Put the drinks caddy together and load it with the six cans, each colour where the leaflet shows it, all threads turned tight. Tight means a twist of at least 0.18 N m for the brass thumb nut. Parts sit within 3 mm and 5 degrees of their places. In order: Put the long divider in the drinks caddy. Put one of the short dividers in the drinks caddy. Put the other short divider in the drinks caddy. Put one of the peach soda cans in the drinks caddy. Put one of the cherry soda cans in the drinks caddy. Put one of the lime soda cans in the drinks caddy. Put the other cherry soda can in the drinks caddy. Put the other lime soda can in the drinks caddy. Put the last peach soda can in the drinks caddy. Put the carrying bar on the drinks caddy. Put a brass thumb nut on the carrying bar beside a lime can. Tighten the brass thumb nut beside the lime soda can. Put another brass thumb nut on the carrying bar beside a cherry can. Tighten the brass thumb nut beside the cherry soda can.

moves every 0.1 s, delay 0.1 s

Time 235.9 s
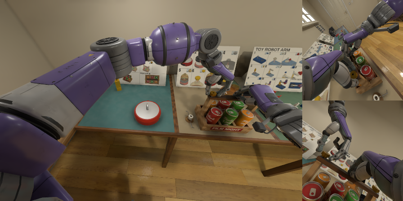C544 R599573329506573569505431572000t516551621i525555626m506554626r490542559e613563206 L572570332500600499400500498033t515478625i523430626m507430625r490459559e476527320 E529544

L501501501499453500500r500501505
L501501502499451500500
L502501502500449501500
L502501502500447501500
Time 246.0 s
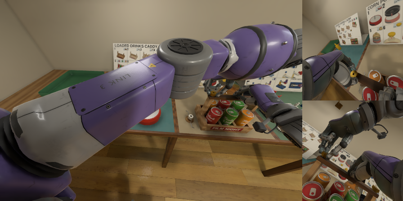C544 R599573329506572569505431572000t516552621i525555626m506555626r490542559e613564206 L572570332501600498573498431018t515471624i524437625m506438625r490460564e518524294 E529544

Li499506499r500500497
Lt501490498m500506498
Lt501489497i499508498r500500497
L501501501500503500500t501487496m500507497
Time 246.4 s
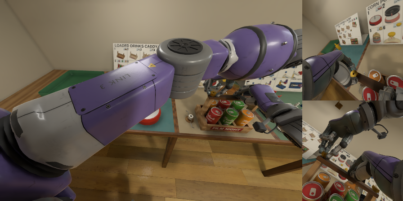C544 R599573329506573569505431572000t516552621i525555626m506555626r490542559e613564206 L572570332501600498573498431018t515470624i524437626m506438625r490460561e518524295 E529544

L501501501500514500500r500499497e485494516
L501501501500527500500
L501502502500540499500t500490498i498507498r500499498
L502502502500549499500t500492498m499506498r500499498e455490534
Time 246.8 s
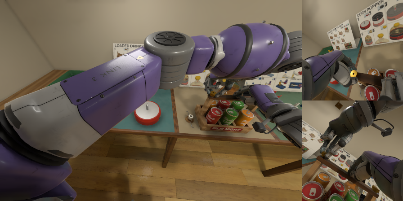C544 R599573329506573569505431572000t516552621i525555626m506555626r490542559e613564206 L572570332501600499551499414017t515470624i524437626m507438625r490459558e512522301 E529544

L502501501500552499500t500490498
L502501500499553500500t501487497r500499499
L502502500499553500500i499507498m500506498
L501502500500553499500t502487496m500507497r500499500e458504518
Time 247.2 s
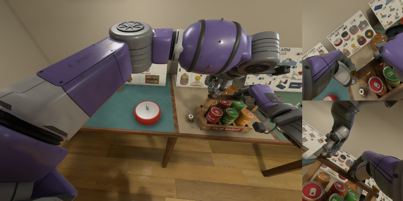C544 R599573329506573569505431572000t516552621i525555626m506555626r490542559e613564206 L572570332500600499477499403017t515470624i523438625m506438625r490458556e493520314 E529544

L501502500500553499500
L501502500499552499500
L502502500499549499500
L502502500500547499500
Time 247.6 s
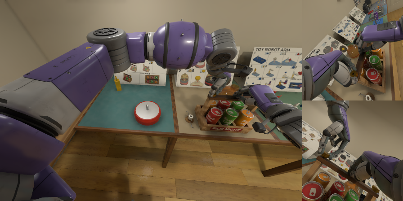C544 R599573329506573569505431572000t516552621i525555626m506555626r490542559e613564206 L572570332500600499416499446017t515470624i524438626m506438625r490457556e477523320 E529544

L502502500500546499500
L501502500499546499500
L501501500499543499500t501494499i499504499m500503499
L501501499500537500500t499500500i500499500m500499500
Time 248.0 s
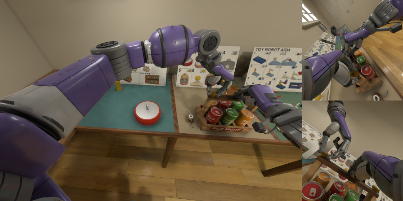C544 R599573329506573569505431572000t516552621i525555626m506555626r490542559e613564206 L572570332501600498400501510017t515470624i524438625m506438625r490457556e476530320 E529544

L501502499500527500500t500501500
Lt500501500i500498500m500498500e511498497
L501502501500495501500t500501500i500497500m500498500
L501501502500481501500t500501500i500497500m500497500
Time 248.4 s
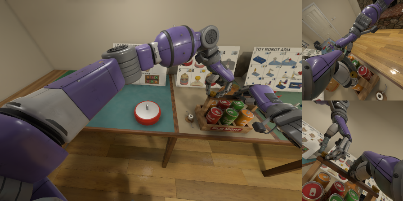C544 R599573329506572569505431572000t516552621i525555626m506555626r490542559e613564206 L572570332501600498408502539022t515473624i523437625m506436625r490457556e483532318 E529544

L501501502500470501500t500505500i500493500m500494500r500502504
L501501502500460501500t501506500m500494500r500501505
L501501501499455500500t501503500r500501505
L500501501499454500500m501498500r500501505
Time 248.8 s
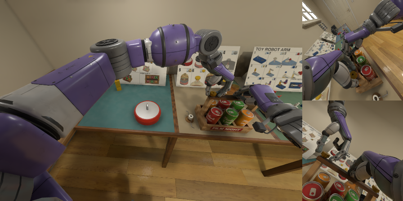C544 R599573329506572569505431572000t516552621i525555626m506555626r490542559e613564206 L572570332500600499400500492034t515478625i523430625m506430625r490458560e476529320 E529544

L501501501499454500500t500499500r500501505e505490498
L502501502499451501500t500499500r500501504
L502501502499448501500
L501502501500447501500
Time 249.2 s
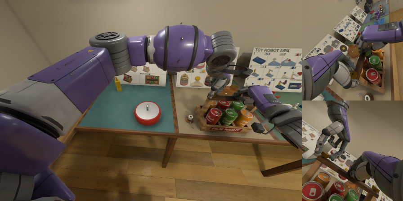C544 R599574329506573569505431572000t516551621i525555626m506555626r490542559e613565206 L572572332501600498429499430034t515478624i523429625m507429625r490460565e477525320 E529544

L501501501500446501500e542491484
L501501501500446501500
L500501501500446502500e547495475
L500501501499446502500
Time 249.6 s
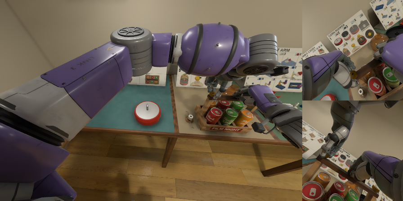C544 R599574329506572569505431572000t516552621i525555626m506555626r490542559e613564206 L572571333502600498488499401034t515477624i523429625m507429625r490460566e493522314 E529544

L500500501499448502500t500497500i500502500m500502500
L501500500499454501500t500495500i500505500m500505500
L500502499499464502500t500495500i500505500
L500502499499479501500t500495500i500505500m500505500
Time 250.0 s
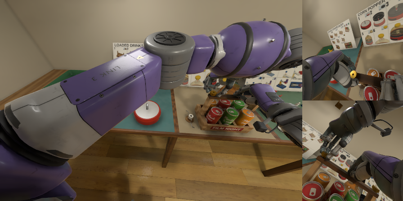C544 R598572329506572569505431572000t516552621i525555626m506555626r490542559e613564206 L572569332502600499564498423027t515474624i523432626m507432625r490460566e512522301 E529544

Lt500496500i500505500m500505500
Lt499496500i500505500m500505500
L500502501500500501500t499500500i500501500m500501500
L501502501t500495498i500503499m499502499
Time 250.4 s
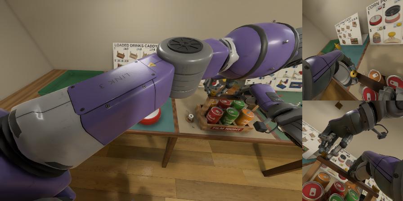C544 R599572329506573569505431572000t516552621i525555626m506555626r490542559e613564206 L572569332501600498573498431020t515471625i524436626m507437626r490460566e518523295 E529544

Lt501489497i499505498m499504498r500500497
Lt501485495i499507497m500506497
L501501501500502500500t501486496i499507498r500500497
L501501501500512500500i499508498m500506498r500500497
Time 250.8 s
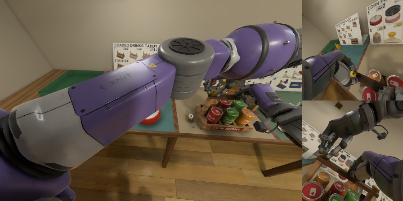C544 R599572329506572569505431572000t516552621i525555626m506555626r490542559e613564206 L572569332501600499573499431017t515469624i524437625m506437625r490460563e518523294 E529544

L501501502500525499500
L501501502500538499500t501489497i499507498m499505498r500500497
L501501502500548499500t501490497i499506498r500499497e457491535
L501501502500551500500t501489497m500505498
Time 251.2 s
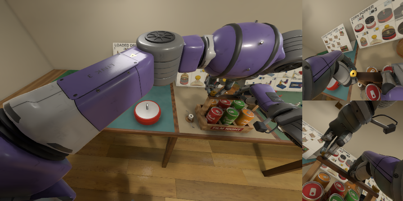C544 R599572329506572569505431572000t516552621i525555626m506555626r490542559e613564206 L572569332501600499538499408017t515469624i524437625m506437625r490460560e508522304 E529544

L501501501499553500500t502487496i498507498r500499497
L502501501499552499500t502486496m500506498r500499498
L502501501499552499500e456505519
L502501500500552499500m500506498r500499499
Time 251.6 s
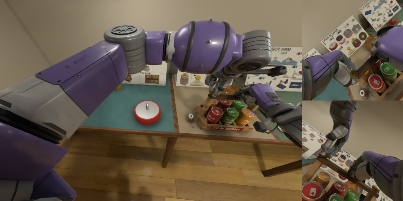C544 R599572329506572569505431572000t516552621i525555626m506555626r490542559e613563206 L572569332500600499463499407017t515469624i523437625m506437625r490458557e489521316 E529544

L502501500500553499500e467509510
L502501500499551499500
L502502500499549499500
L502502500500548499500
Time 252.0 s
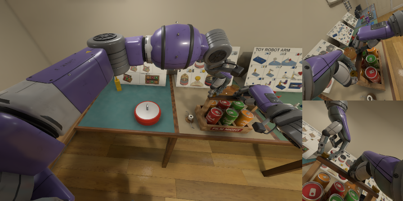C544 R599574329506573569505431572000t516551621i525555626m506554626r490542559e613564206 L572571332500600499413499451017t515469624i523437625m506437625r490457556e476526320 E529544

L502501500500549499500
L502501500500545499500t501493498i500503499m500503499
L502501499499539499500t499500500i500499500m500499500
L501502499499526500500t499500500
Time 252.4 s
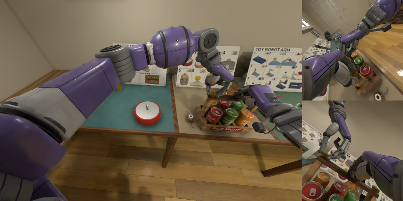C544 R599573329506573569505431572000t516551621i525555626m506555626r490542559e613564206 L572571332501600499401501517018t516470624i523437625m506438625r490457556e479533320 E529544

L501502499t500501500i500498500m500497500
L501502500500495501500i500497500m500497500
R500514502 L501502501500482501500t500501499i500496500m500497500
L501502502500470501500t500504499i500494500m500494500r500501504e477492507
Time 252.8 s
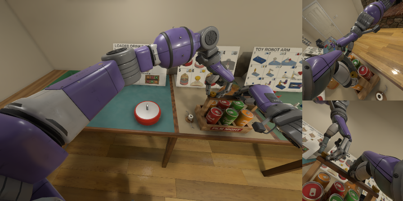C544 R599573329506572569505431572000t516551621i525555626m506555626r490542559e613564206 L572571332501600499405502532024t515474625i523435625m506435625r490457556e483534318 E529544

L501501502500461501500t500505500r500502506
L500501501499456501500r500503507
L501500501499454500500t500501500m501499500r500501505e494488501
L501501501499452500500t500499500r500500504
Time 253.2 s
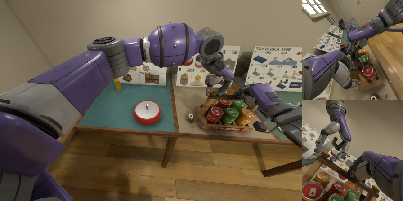C544 R599572329506572569505431572000t516552621i525555626m506555626r490542559e613564206 L572570332500600499403500476034t515478624i523430625m506429625r490460562e475528321 E529544

L501501501499449501500
L501501502499447501500r500500502
L501501502500447501500
L501501502500446501500
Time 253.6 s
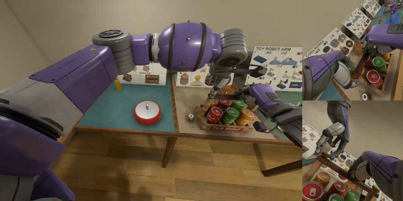C544 R599572329506572569505431572000t516552621i525555626m506555626r490542559e613564206 L572570332501600498445499417033t515477624i523429625m507429625r490460566e480524319 E529544

L501501501500446502500e546490478
L501501501499446502500
L501500501500446502500
L500503500499448502500t500498500i500502500m500502500
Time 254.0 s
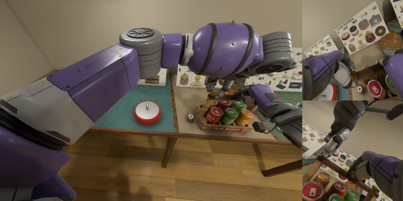C544 R599573329506572569505431572000t516552621i525555626m506555626r490542559e613564206 L572570333502600498519498402033t515477624i523429625m507429625r490460566e498522311 E529544

L500502499499455501500t500496500i500504500m500504500
L500501500499465501500t500496500m500504500
L500502500500480501500t500496500i500504500m500504500
L500502500500492501500t500496500i500504500m500504500
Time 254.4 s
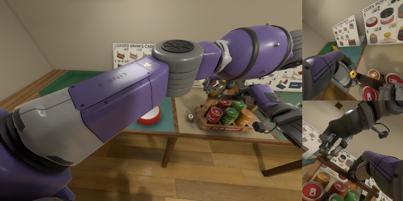C544 R599573329506572569505431572000t516552621i525555626m506555626r490542559e613564206 L572570332502600498571498429025t515473624i523433625m507433625r490460566e516525297 E529544

Li500504500m500504500
Lt500496500i500499500m500505500
L501501501500503500500t500501500m500505500
L501501501500514500500t500496499i500503499m500502499
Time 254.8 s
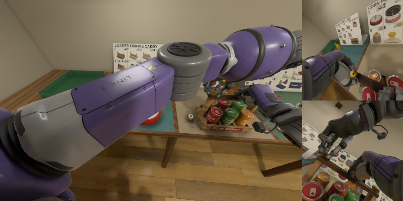C544 R599573329506572569505431572000t516552621i525555626m506555626r490542559e613564206 L572570332501600499573498432020t515471625i523435625m507437626r490460566e518525294 E529544

L501501501500526500500t500491498i500506499m499504498r500500497e472495528
L501502502500539500500t500491498m499503498
L501501501499548500500t500491498m500504498r500500497e456493534
R500514502 L502501501499551499500t501490497i499505499m500505498r500500497
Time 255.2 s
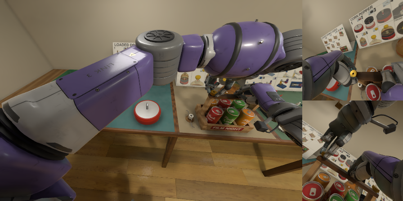C544 R599572329506572569505431572000t516552621i525555626m506555626r490542559e613563206 L572569332500600499537499407018t515470624i524436625m506437625r490460563e508522304 E529544

L501501501499553499500t501489497r500500497e453496527
L501501501500553499500t501487496i499506498m500506497r500500497
L502501501500553499500t501488496r500500497
L502501500499553499500e462507514
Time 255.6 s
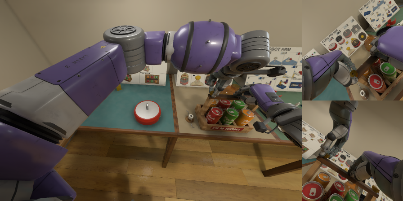C544 R599572329506572569505431572000t516552621i525555626m506555626r490542559e613564206 L572570332500600499461499408017t515469624i524437625m506437625r490460560e489522316 E529544

L502501500499553499500r500499497
L502501500500551499500
L502501500500550499500
L502501500500548499500t503488497r500499499
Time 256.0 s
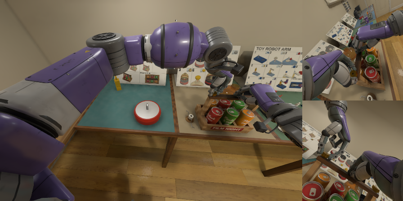C544 R599572328506572569505431572000t516552621i525555626m506555626r490542559e613564206 L572570332500600499408499460017t514469624i524437625m506437625r490459557e475526320 E529544

L502501500500548499500t503488497m500506498
L502501500500545499500t501494498i500502499m500503499
L502501499499539499500t499500500i500499500m500499500r500501501
L501501499499526500500t499500500m500498500
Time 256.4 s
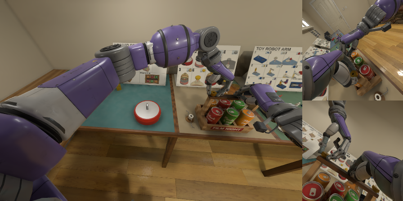C544 R599572328506572569505431572000t516552621i525555626m506555626r490542559e613564206 L572569332501600499403501524018t515471624i524438625m506438625r490458556e479532320 E529544

Lt499500499i500498500m500497500
L501502500500494501500t500500499i500497500m500497500e495496502
L501502501500480501500t500501499i500496500m500496500
L500501502500468501500t500503500i500495500m500495500r500501503
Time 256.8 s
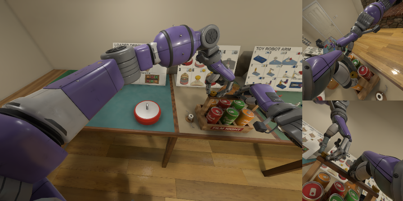C544 R599572329506572569505431572000t516552621i525555626m506555626r490542559e613564206 L572569332501600498405502532025t514474624i524435625m506434625r490459557e483533318 E529544

L500501502500460501500t501504501i500496501r500501506
L501501501500455501500t501503501i500497501m500497501
L501502501499453501500r500500505
L501501501499451500500r500500504e508491498
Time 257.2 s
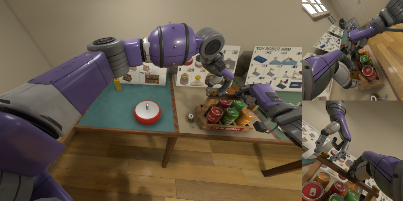C544 R599572329506572569505431572000t516552621i525555626m506555626r490542559e613564206 L572570332500600499404500473033t515478624i524430626m506429625r490460563e475528321 E529544

L501501502499450500500
L502501501499447500500
L501501502500446501500
L501500502500446502500e543490483
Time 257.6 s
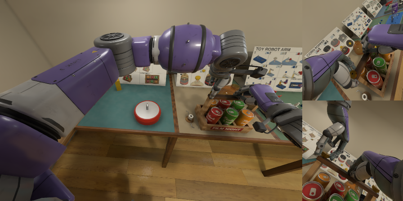C544 R599573329506572569505431572000t516552621i525555626m506555626r490542559e613564206 L572570332502600498447499415033t515478624i524430626m506429625r490460566e481525319 E529544

L501501501499447502500e546487478
L501501501500446502500
L500500501500446502500
L500502500499448501500t500496500i500504500m500504500
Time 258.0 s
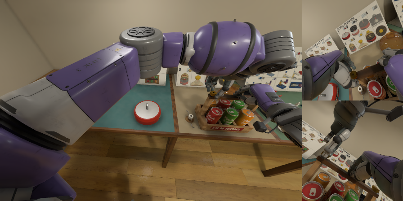C544 R599572329506572569505431572000t516552621i525555626m506555626r490542559e613564206 L572569332501600499522499402033t515478624i524430626m506429625r490460566e499521311 E529544

L500502500499456501500t500494500i500506500m500505500
L500502499499466502500i500506500m500505500
L500502499499481501500t500495500i500506500m500505500
Lt500495500i500506500m500505500
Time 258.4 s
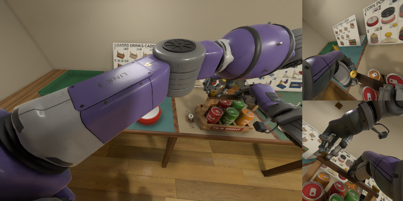C544 R599572329506572569505431572000t516552621i525555626m506555626r490542559e613564206 L572569332501600498569498428024t515473624i524435626m506434626r490460566e516524296 E529544

Li500501500m500505500
Lt500500499m500506499
L501501501500503501500t500494498i499506498m500502498
L501501501500514500500t501489497i499509498m500504498r500500498e486495516
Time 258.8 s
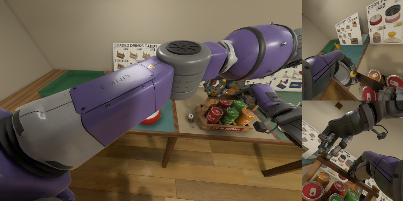C544 R599572329506572569505431572000t516552621i525555626m506555626r490542559e613564206 L572570332501600498573498431019t515471625i524436626m506438626r490460566e518524295 E529544

L502501501500528500500t501488497i499509498m500504498r500500497
L501501501500541499500
L501501501500549499500m500505498r500500497
L501501501500552499500t502488497m500506498r500500497e454493531
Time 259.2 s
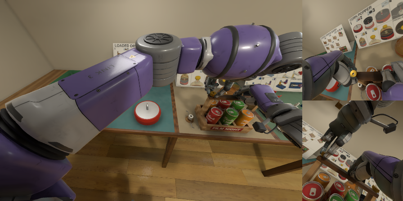C544 R599573329506572569505431572000t516552621i525555626m506555626r490542559e613564206 L572570332501600499535499406017t515470624i525438626m506437625r490460563e508523305 E529544

L502501501500553499500t502486496i498509497m500507497
L502501500499552500500t502485496r500500497
L502501500499552500500i498509497
L502502500499553499500r500499497e461509514
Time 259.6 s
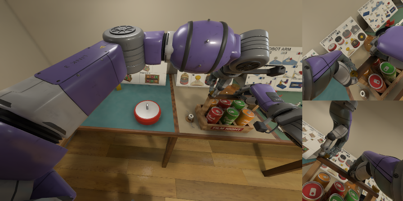C544 R599572328506572569505431572000t516552621i525555626m506555626r490542559e613563206 L572569332500600499459499409017t514470624i524438626m506438625r490460559e488522316 E529544

L502502500500552498500
L501501500500552499500
L501501500500549499500t504485496r500499499
L502501500500548499500
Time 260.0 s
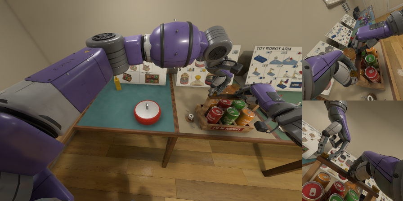C544 R599572328506572569505431572000t516552621i525555626m506555626r490542559e613563206 L572569332500600499407500462017t514470624i524438626m506437625r490459557e475526320 E529544

L501501500500547499500t504487496i498508497r500499499e512514497
L502502499500544499500t501494499i499503499m500503499
L502502499500538500500t499500500i501500500m500499500r500501501
L501501499499524500500t499500500i500499500m500498500r500501501
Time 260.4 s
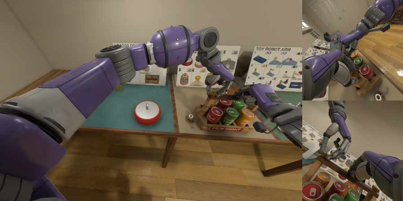C544 R599573329506572569505431572000t516552621i525555626m506555626r490542559e613564206 L572570332502600499403502525018t514472625i524438626m506438625r490458556e479533320 E529544

L501502500499509501500t500500499i500498500m500497500
L500502501500492501500t500500499i500497500m500497500
L501502501500479501500t500502499i500495500m500496500e483495506
L500501502500467501500t501505500i500492500m500494500r500501504
